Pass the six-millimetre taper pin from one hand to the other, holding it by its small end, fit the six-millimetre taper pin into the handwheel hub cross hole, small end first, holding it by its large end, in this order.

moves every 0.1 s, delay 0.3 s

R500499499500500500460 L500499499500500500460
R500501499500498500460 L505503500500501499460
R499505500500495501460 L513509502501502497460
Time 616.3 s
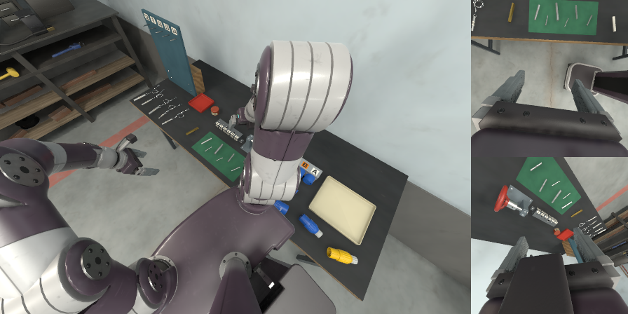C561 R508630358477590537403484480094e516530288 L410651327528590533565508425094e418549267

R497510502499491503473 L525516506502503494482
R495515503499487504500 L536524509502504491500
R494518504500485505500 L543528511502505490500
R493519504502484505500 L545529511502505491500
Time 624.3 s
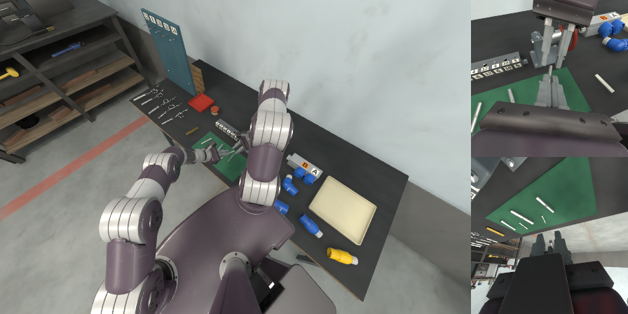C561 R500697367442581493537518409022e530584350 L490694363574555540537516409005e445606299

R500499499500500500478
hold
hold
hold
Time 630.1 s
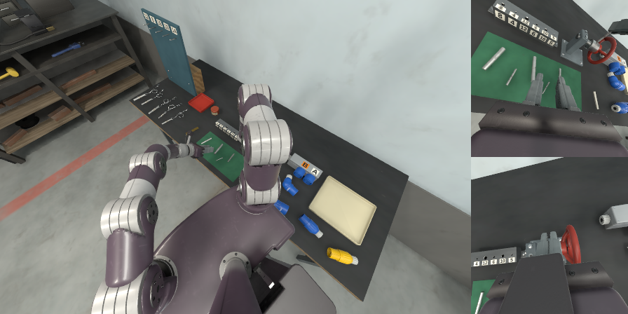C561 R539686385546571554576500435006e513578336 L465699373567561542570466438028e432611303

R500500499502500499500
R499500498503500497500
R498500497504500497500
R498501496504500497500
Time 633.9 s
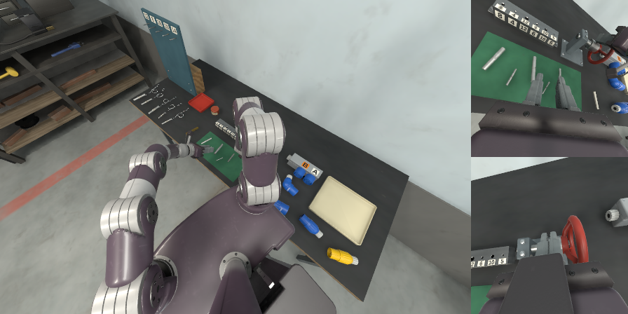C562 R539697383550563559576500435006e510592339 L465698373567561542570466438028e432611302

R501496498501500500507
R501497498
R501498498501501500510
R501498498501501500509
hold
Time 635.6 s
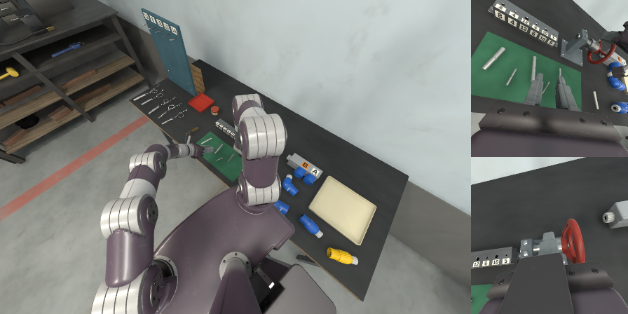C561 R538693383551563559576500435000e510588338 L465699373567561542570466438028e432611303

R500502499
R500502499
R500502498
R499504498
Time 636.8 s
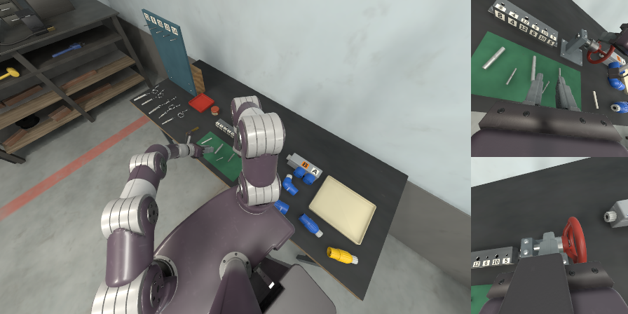C561 R538694384552560561576501435000e509591340 L466698374567561543570466438028e432612304

R499497497
R495484493
R491470488500500501528
R486465481
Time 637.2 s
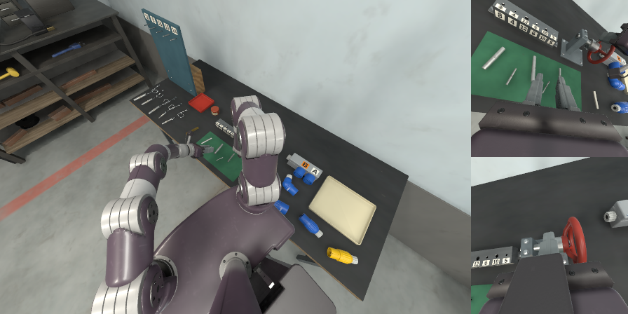C561 R537694383551562560576500435000e509590339 L465699373567561542570466438028e432612303

R483464478
R484468480
R488475484
R492482489
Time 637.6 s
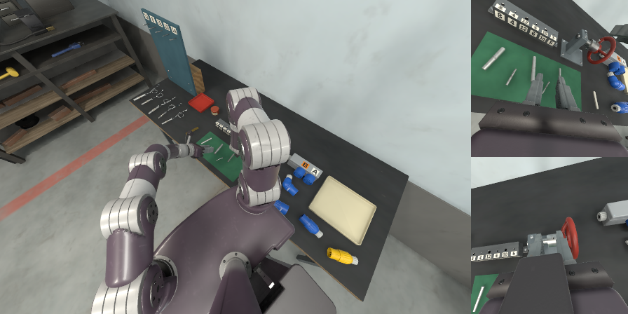C561 R531680376550563560576501435028e504575331 L465698373567561542570466438028e432611303

R495489493
R498494497
hold
hold
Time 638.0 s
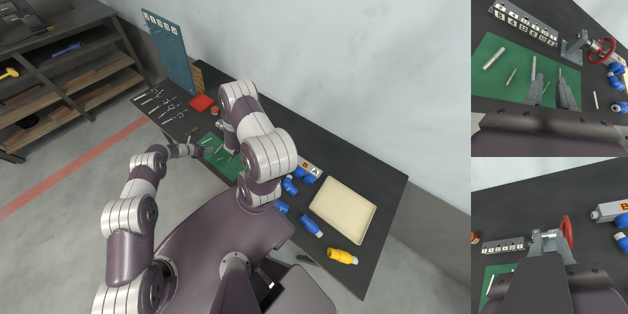C561 R527672372550563559576501435028e502568326 L465698373567561542570466438028e432611303

hold
hold
hold
hold
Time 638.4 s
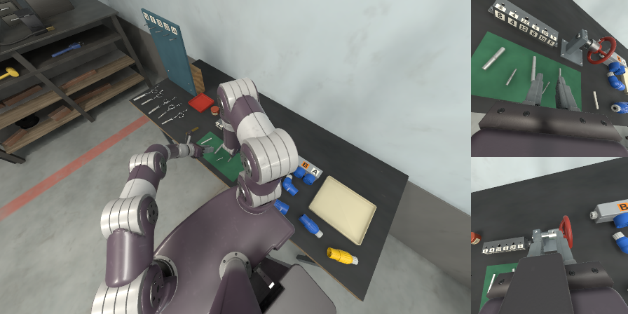C561 R527671371551563559576501435028e502567325 L465698373567561542570466438028e432611303

hold
hold
hold
hold
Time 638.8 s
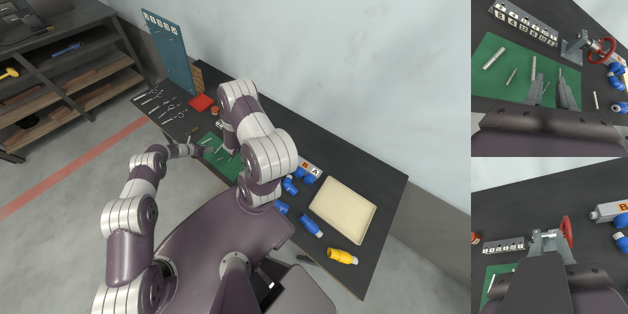C561 R527671371551563559576501435028e502567325 L465698373567561542570466438028e432611303

hold
hold
hold
hold
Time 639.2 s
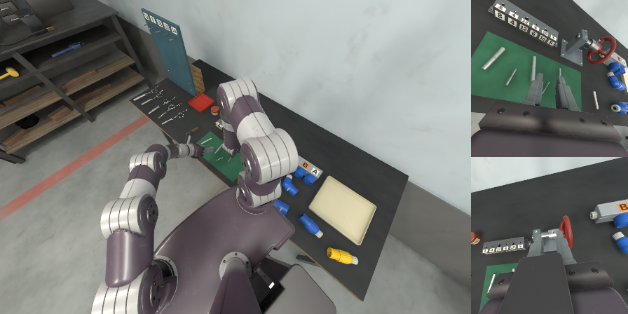C561 R527671371551563559576501435028e502567325 L465698373567561542570466438028e432611303

done
